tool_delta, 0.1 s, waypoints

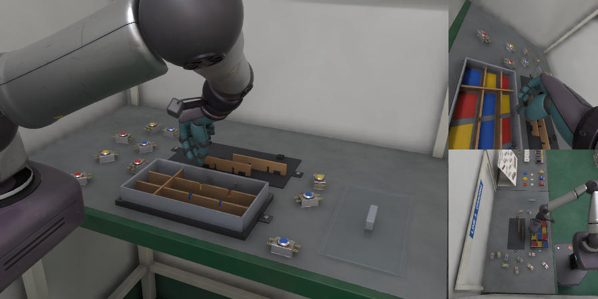R -57 424 853, 4 100 9, -58 -5 81, 14, tips 15 33 124, 24 61 125, 6 62 126, -10 40 66, -22 39 59. Camera 501, 0 43 90, 100 0 0

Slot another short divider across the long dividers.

R467496500503500523499t500501500i500500500m500500500r500500500l500500500
